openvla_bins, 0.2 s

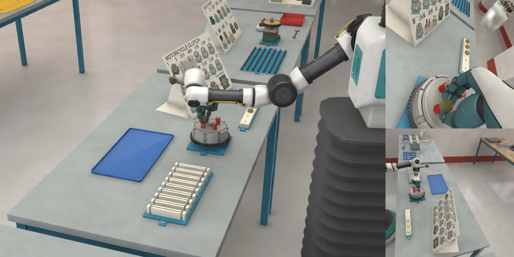R 41 -44 2066, -2 88 47, 48 -40 78, 16, tips 14 29 124, 24 60 125, 6 61 125, -10 43 56, -22 42 51. Base. Camera 1054, 1 -88 -47

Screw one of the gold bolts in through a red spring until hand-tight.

128 128 129 129 162 146 4 128 128 128 128 128 128 128 128 128 128 128 128 128 128 128 128 128 128
